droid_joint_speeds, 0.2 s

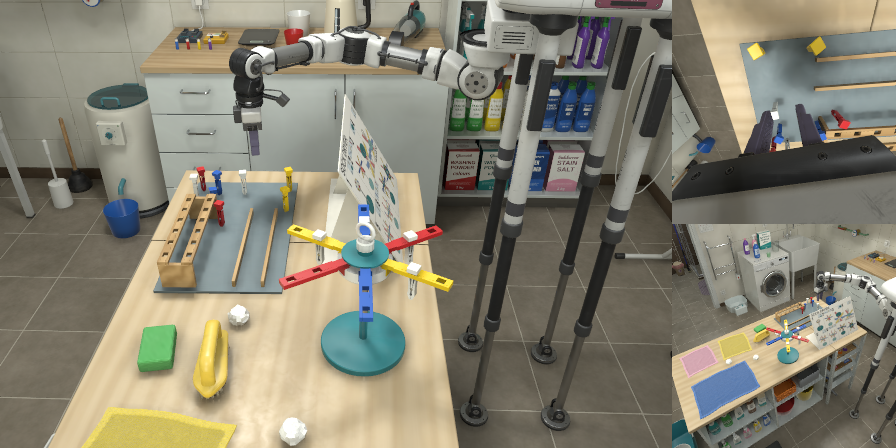R joints 14 97 -86 72 -84 96 -138, 811 231 1029, -1 -1 -100, -28 96 0, 33. Torso joints 684. Base. Camera 377 1575 1741, 13 -81 -57, -99 -16 -1

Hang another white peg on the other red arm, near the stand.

[-0.15, -0.16, -0.15, -0.64, -0.15, -0.15, -0.44, 0.70, 0.000, 0.000, 0.000, 0.00]
